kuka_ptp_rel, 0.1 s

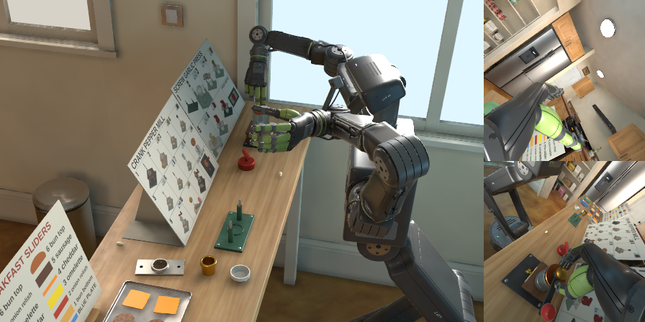R joints 122 70 -123 56 136 -105 -104, 408 -510 158, 0 0 -100, -5 100 0, 30, tips 15 24 124, 24 69 125, 7 70 125, -10 40 66, -22 39 60. L joints 9 146 53 140 -109 109 16, 322 252 536, 98 12 17, 13 -99 -9, 96, tips 15 12 123, 21 -106 124, 4 -106 125, -13 -107 122, -28 -104 102. Torso joints 396. Base. Camera 156 1522 1291, 13 -82 -56, -99 -16 1

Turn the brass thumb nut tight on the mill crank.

R: GRIP(30.5)
L: PTP_REL {A1 -0.01, A2 -0.05, A3 -0.05, A4 0.01, A5 -0.05, A6 -0.01, A7 -0.01}
